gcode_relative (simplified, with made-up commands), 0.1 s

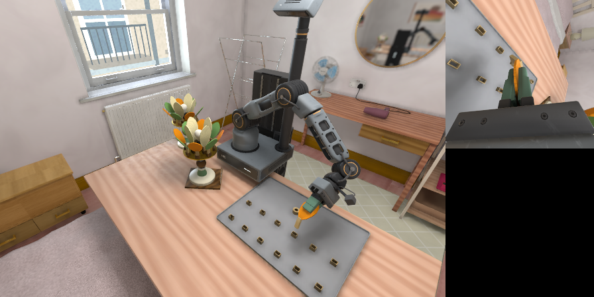R 286 486 986, 81 -18 -55, 46 -39 80, 2. Base. Camera 859 657 1573, -58 -61 -54, -72 70 -1

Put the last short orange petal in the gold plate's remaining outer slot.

G91 G1 X4.9 Y-17.4 Z8.6 A1.2 B-2.8 C-3.1 S2.8
